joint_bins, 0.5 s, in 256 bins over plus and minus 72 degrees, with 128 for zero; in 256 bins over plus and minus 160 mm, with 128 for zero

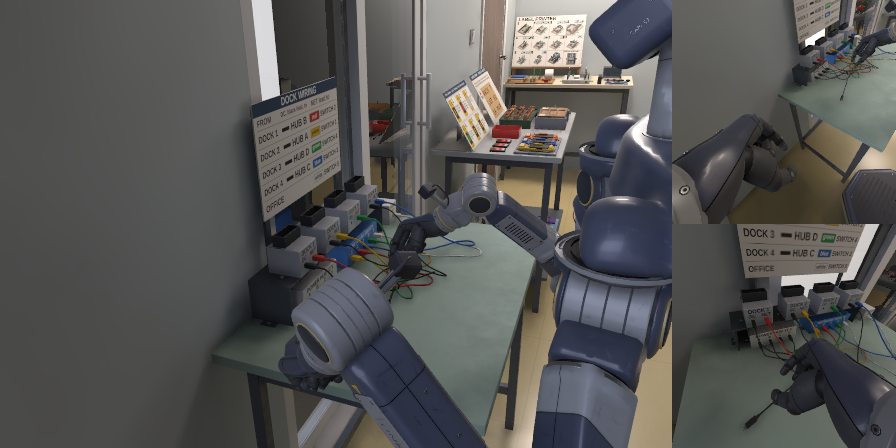R joints 65 33 -68 125 17 -88 71, 483 -221 173, 34 41 -85, 77 -64 1, 13, tips 15 27 125, 15 66 125, 6 43 74, -10 40 66, -21 39 60. L joints 79 58 -41 109 95 -107 3, 363 302 273, -15 -34 -93, -91 42 -1, 15, tips 15 -26 124, 15 -68 126, 6 -43 74, -10 -40 66, -21 -39 59. Torso joints 551. Base. Camera 115 797 714, 42 -83 -38, -90 -43 -6

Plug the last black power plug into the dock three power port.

145 132 127 107 192 149 58 33 128 128 128 128 128 128 128 128 128 128 128 128 128 128 128 128 128 128 128 128 128 128 38 128 128 128 128 128 128 128 128 128 128 128 128 128 128 128 128 128 128 128
